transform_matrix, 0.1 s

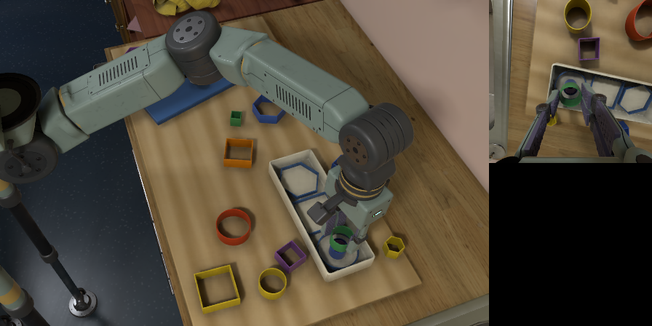R 697 -342 992, 0 0 -100, -24 97 0, 37. Base. Camera 402 -672 1727, 21 56 -80, 94 -34 1
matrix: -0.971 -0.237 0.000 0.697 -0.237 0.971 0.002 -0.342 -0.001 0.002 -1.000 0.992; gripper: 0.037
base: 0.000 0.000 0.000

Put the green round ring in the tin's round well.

matrix: -0.972 -0.237 0.000 0.697 -0.237 0.972 0.001 -0.342 0.000 0.000 -1.000 0.989; gripper: 0.034
